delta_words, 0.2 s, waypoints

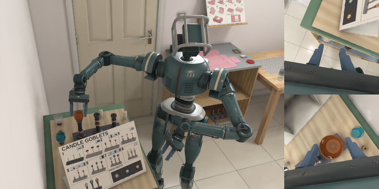R -345 1047 1319, -3 87 -50, -100 0 7, 71. L 161 1141 1096, -45 87 -22, -46 -1 89, 42. Base. Camera 2115, 2 56 83, 100 -3 0

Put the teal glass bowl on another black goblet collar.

R left 4 up 30 away 1 tipaway 0 L right 0 tipaway 0 B500500500
